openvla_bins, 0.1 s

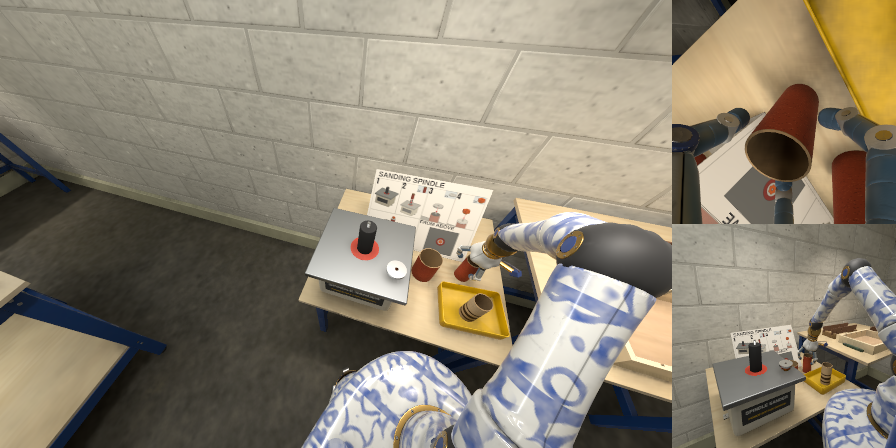R 491 143 806, 15 43 89, -96 28 2, 72, tips 0 -44 147, 38 22 147, -38 22 147. Base. Camera 809, 0 -63 -78

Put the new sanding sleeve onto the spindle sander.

128 128 128 128 128 128 127 128 129 128 126 127 128 130 127 128 128 128 128
